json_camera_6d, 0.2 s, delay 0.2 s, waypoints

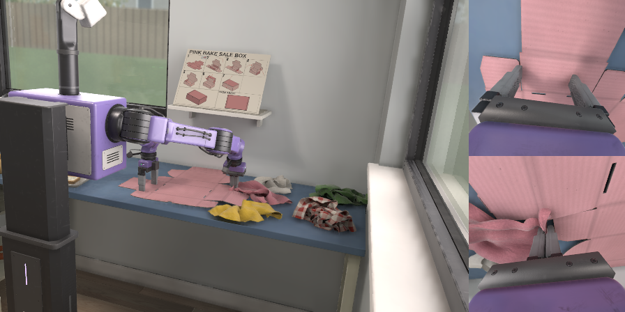R 0 140 1863, 0 88 48, -96 -13 23, 6. L -386 130 1824, -6 97 25, 33 -22 92, 94. Base. Camera 629, 7 -96 -25
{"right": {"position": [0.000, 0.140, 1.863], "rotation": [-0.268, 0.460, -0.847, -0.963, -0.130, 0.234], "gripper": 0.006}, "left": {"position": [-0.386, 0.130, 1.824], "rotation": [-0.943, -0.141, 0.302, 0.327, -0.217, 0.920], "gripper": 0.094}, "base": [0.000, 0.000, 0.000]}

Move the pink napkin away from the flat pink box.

{"right": {"position": [0.004, 0.134, 1.885], "rotation": [-0.258, 0.466, -0.846, -0.966, -0.130, 0.223], "gripper": 0.004}, "left": {"position": [-0.387, 0.142, 1.831], "rotation": [-0.945, -0.137, 0.296, 0.320, -0.218, 0.922], "gripper": 0.094}, "base": [0.000, 0.000, 0.000]}
